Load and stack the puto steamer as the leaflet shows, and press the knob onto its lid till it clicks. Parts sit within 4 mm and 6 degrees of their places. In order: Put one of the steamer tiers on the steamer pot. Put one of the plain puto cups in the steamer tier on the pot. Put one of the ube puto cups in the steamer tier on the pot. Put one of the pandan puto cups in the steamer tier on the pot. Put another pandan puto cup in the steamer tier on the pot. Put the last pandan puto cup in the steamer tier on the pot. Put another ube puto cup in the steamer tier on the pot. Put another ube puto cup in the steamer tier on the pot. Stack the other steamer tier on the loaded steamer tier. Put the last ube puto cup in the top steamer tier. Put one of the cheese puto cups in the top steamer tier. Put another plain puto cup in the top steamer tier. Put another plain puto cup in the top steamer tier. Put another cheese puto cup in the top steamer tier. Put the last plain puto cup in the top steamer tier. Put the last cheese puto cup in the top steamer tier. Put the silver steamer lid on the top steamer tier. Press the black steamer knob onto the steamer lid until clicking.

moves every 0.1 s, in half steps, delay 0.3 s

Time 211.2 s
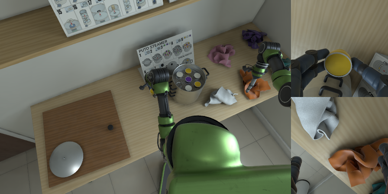C565 R654740387501600507521493598126t500425646i512574647m488574647e646657318 L505727364505599491444510582034t500525645i512475646m488475646e522708276

L633490566501522498500
L628498562500520497500
L612506553500516497500
L589516543501512498500
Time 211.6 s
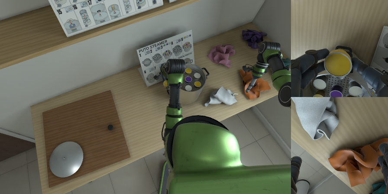C565 R654740387501600507521493598126t500425646i512574647m488574647e646658318 L526724375504599490457511589034t500525645i512475646m488475646e526706286

L561518527501508498500
L533512514
hold
hold
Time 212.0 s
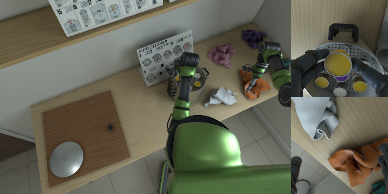C565 R654740387501600507521493598126t500425646i512574647m488574647e645658318 L543725384504599489465511593034t500525645i512475646m488475646e532703294

L501498498
hold
hold
hold
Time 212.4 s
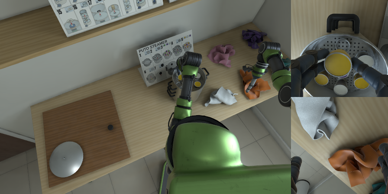C565 R654740387501600507521493598126t500425646i512574647m488574647e645658318 L546726385504599490466511593034t500525645i512475646m488475646e534702296

L500518497
L500542497
L497570497
L498582499
L498578499
L498562499
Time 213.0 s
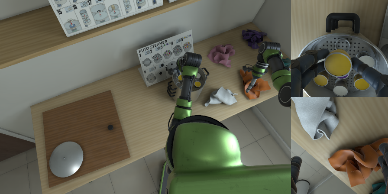C565 R654740387501600507521493598126t500425646i512574647m488574647e646658318 L546729385504599489466511593034t500525645i512475646m488475646e533702295

L498538499
hold
L500506497
Lt500491498
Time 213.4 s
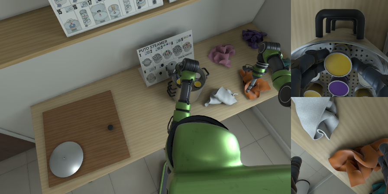C565 R654740387501600507521493598126t500425646i512574647m488574647e646658318 L546741385504599489466512593034t500525645i512475646m488475646e533704292

hold
hold
Lt500495499i500505499m500505499
Lt500499500i500499500m500499500
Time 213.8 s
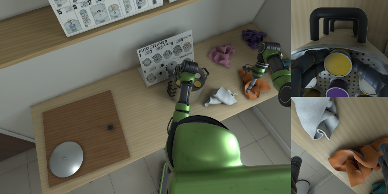C565 R654740387501600507521493598126t500425646i512574647m488574647e646658318 L546744385504599489466511593034t500525645i512475646m488475646e533704291

Lt500501500i500498500m500498500
Lt500502500i500497500m500497500
Lt500504500i500497500m500497500
Lm500497500
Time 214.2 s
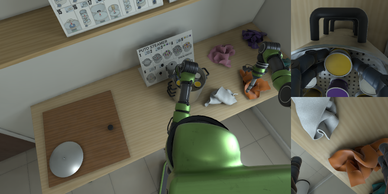C565 R654740387501600507521493598126t500425646i512574647m488574647e645658318 L546744385504599490466511593036t500526645i512474647m488474647e533704291

Li500498500
Li500498500
L500490497t500501500
L500476497t500501500
L500454497
L500436497
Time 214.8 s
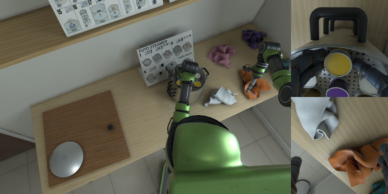C565 R654740387501600507521493598126t500425646i512574647m488574647e646658318 L546744385504599490466511593043t500530645i512470647m488470647e533704291

L500428497
L500432497
L501448498
L501468498
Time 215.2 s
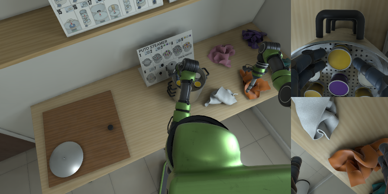C565 R654740387501600507521493598126t500425646i512574647m488574647e646658318 L546738385504599490466511593045t500531645i512469647m488470647e533703292

hold
L500494497
hold
hold
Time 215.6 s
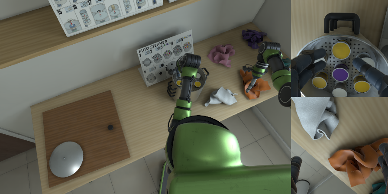C565 R654740387501600507521493598126t500425646i512574647m488574647e646658318 L546729385504599490466511593045t500531645i512469647m488470647e533702295

L482494488t500505500i500496500m500495500
L464492475500496503500t500513500i500488500m500487500
L435492456502490504500t500521500i500480500m500479500
L412496443502484504500t500525500i500475500m500475500
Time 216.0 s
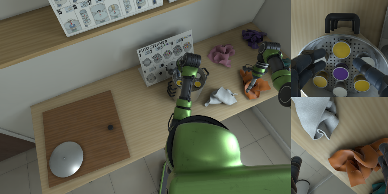C565 R654740387501600507521493598126t500425646i512574647m488574647e646658318 L546729385504599490466511593045t500531645i512469647m488470647e533702295

L393500432502480504500t500527500i500473500m500473500
L381504425502476507500t500521500
L376510421502474507500i500487499m500488499
L376514418502472510500
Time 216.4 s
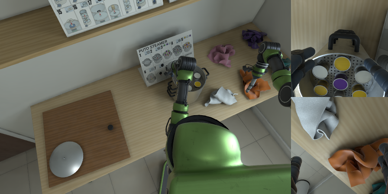C565 R654740387501600507521493598126t500425646i512574647m488574647e646658318 L536728379503600491461510591092t500555646i512447647m488446647e531704290

L377516419502470510500t500501500
L377518419502468510500
L377520419502466510500m500499500
L377522419504464511500
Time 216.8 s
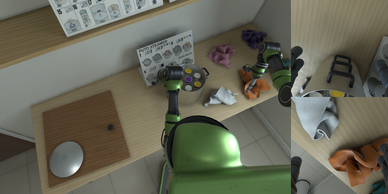C565 R654740387501600507521493598126t500425646i512574647m488574647e646658318 L516730367501600492448507585124t500572645i512430647m488431647e526708278

L376522421504462511500
L378524422504460511500
L376524421504460511500
L377524419503460513500
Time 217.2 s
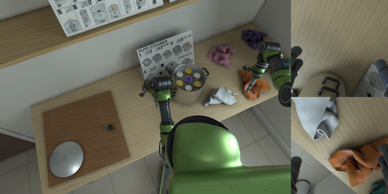C565 R654740387501600507521493598126t500425646i512574647m488574647e646657318 L496733354497600494432503574125t500572645i512430647m488430647e524710267

L377522419504458514500
L377522419504458514500
L379522421504458514500
L379524421504458514500
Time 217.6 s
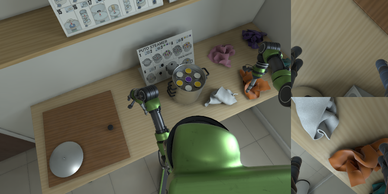C565 R654740387501600507521493598126t500425646i512574647m488574647e646657318 L476737342493600495418497557125t500572645i512430647m488429647e525711259

L378524422504458514500
L376522421505458512500
L375522422504458511500
L375522422504458511500
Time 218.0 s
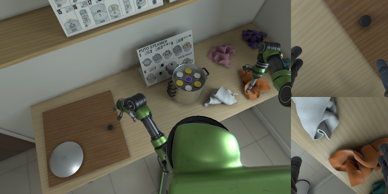C565 R654740387501600507521493598126t500425646i512574647m488574647e646657318 L457741330488599495407490536125t500572645i512430647m488429647e526711256

L376524421503458513500
L378524422503460513500
L376522421504460514500
L378522422503462513500
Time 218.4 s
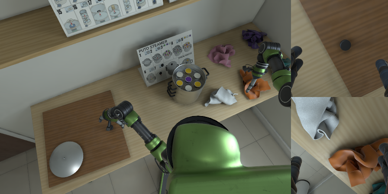C565 R654740387501600507521493598126t500425646i512574647m488574647e646657318 L437745317484599495402485514125t500572645i512430647m488429647e524711258

L376522421504464511500
L375522422504466511500
L375522422504468511500
L375522422502468510500
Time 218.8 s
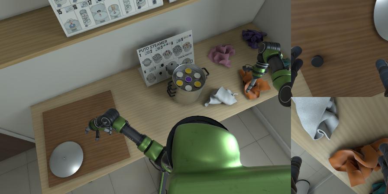C565 R654740387501600507521493598126t500425646i512574647m488574647e646657318 L417749305479598492403479492125t500572645i512430647m488429647e518710262

L376524424502470510500
L378528425502472510500
L385536428504476508500
L394542433502480507500
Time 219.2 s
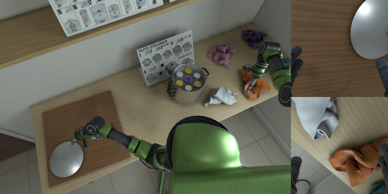C565 R654740387501600507521493598126t500425646i512574647m488574647e646657318 L398753292476597490407474474125t500572645i512430647m488429647e507708266

L418546448501486506500
L441546464502490504500
L468534482
hold
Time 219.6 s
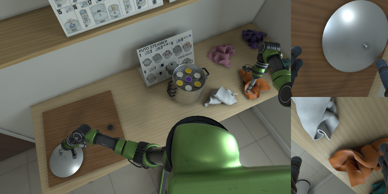C565 R654740387501600507521493598126t500425646i512574647m488574647e646657318 L379759281474596488412472462125t500572645i512430647m488430647e493704268

hold
hold
hold
hold
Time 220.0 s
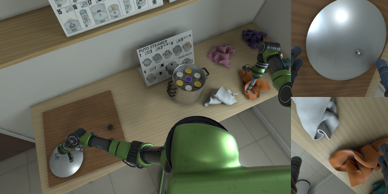C565 R654740387501600507521493598126t500425646i512574647m488574647e646657318 L374764278474596488414471459125t500572645i512430647m488429647e486701268

L503512497
L504526495
L505540497
L505546497
L503542497
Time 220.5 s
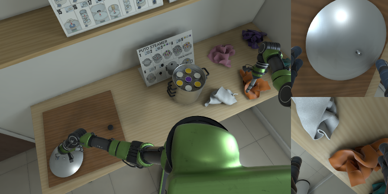C565 R654740387501600507521493598126t500425646i512574647m488574647e646657318 L374765278473596488414471459125t500572645i512430647m488429647e485701268

L503534497498500499500
L501520498
hold
hold
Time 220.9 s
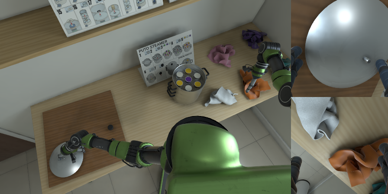C565 R654740387501600507521493598126t500425646i512574647m488574647e646657318 L374772277473596488414471459125t500572645i512430647m488429647e484700269

hold
L503504497
hold
Lt500495500i500505500m500505500
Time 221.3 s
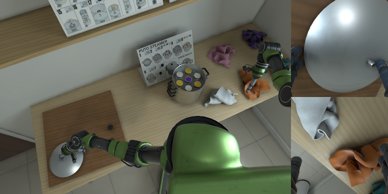C565 R654740386501600507521493598126t500425646i512574647m488574647e646657318 L374774277474596487413471459125t500572645i512430647m488430647e483699269

hold
Lt500495500i500505500m500506500
Lt500501500i500506500m500506500
Li500506500m500507500
Lt500494502i500505502m500504502
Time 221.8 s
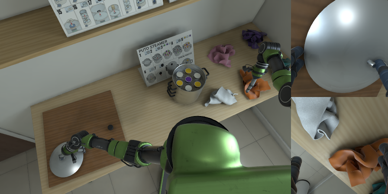C565 R654740387501600507521493598126t500425646i512574647m488574647e646657318 L374774278475596487413472459119t500569645i512433646m488432646e483699269

Lt500486503i500506502m500505502
Lt500482504i500508503m500507503
L501490498t500484503i500510502m500508502
L501470498i500511502m500510502
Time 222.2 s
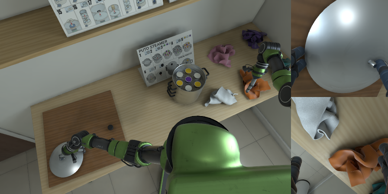C565 R654740387501600507521493598126t500425646i512574647m488574647e646657318 L374774278474596487413471459117t500569645i512435646m488436646e483699269

L501440498i500512502
L500406497t500487502m500511502
L503380497
L503360497
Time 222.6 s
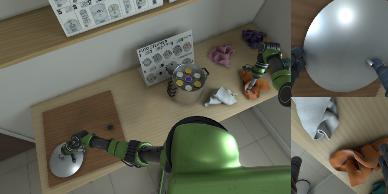C565 R654740387501600507521493598126t500425646i512574647m488574647e646657318 L374772277474596487413471459114t500565646i512434646m488435647e483700269

L506350499
L510348503500502500500
L522352511
L540358518500506500500
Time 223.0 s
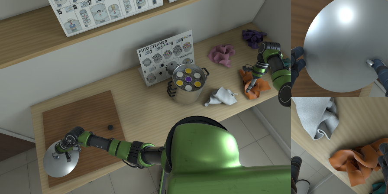C565 R654740387501600507521493598126t500425646i512574647m488574647e646657318 L374754277474596487414471459114t500565646i512434646m488435647e487701268

L565384531500510500500
L595422545500514500500
L619460557500518500500
L632484563500522500500
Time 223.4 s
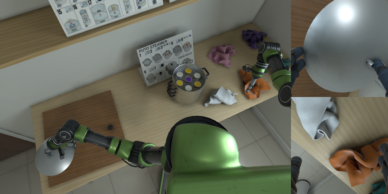C565 R654740387501600507521493598126t500425646i512574647m488574647e646657318 L378731279474596488413471460114t500565646i512434646m488435647e488702268

L637494564500524500500
L640500564500528500500
L639500561501530498500
L639502561501532498500
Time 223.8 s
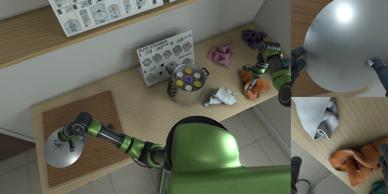C565 R654740387501600507521493598126t500425646i512574647m488574647e646657318 L395724289472596490409471469114t500565646i512434646m488435647e499706268

L639500561501532498500
L641500562500534500500
L641500562500536500500
L641500562500538500500
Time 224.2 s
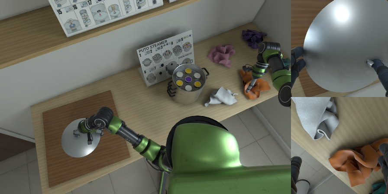C565 R654740387501600507521493598126t500425646i512574647m488574647e646657318 L417724299471596495406471484114t500565646i512434646m488435647e515710263

L639500561501540498500
L639500561501542498500
L639500561501542498500
L639500561501542498500
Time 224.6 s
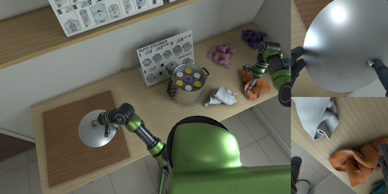C565 R654740387501600507521493598126t500425646i512574647m488574647e646657318 L439724310471596500404471503114t500565646i512434646m488435647e528711255

L638500562501544498500
L638500562501544498500
L638498565501546498500t500488502i500514503
L638494565501546498500
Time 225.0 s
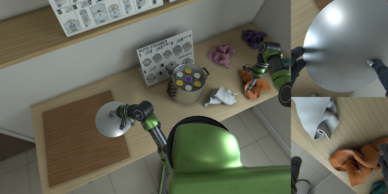C565 R654740387501600507521493598126t500425646i512574647m488574647e646657318 L461724320472596507408471525114t500565646i512434646m488435647e534709244

L637492567501546498500
L637490567501544498500
L636488568501544498500
L634488570501544498500
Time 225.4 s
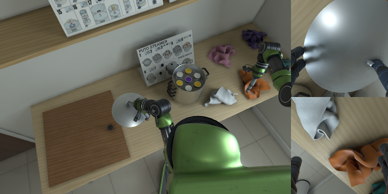C565 R654740387501600507521493598126t500425646i512574647m488574647e646657318 L482723331474596513416471547114t500565646i512434647m488435647e531708237

L633488571501542498500
L635488573501542498500
L635492573501540498500
L633494574501538498500
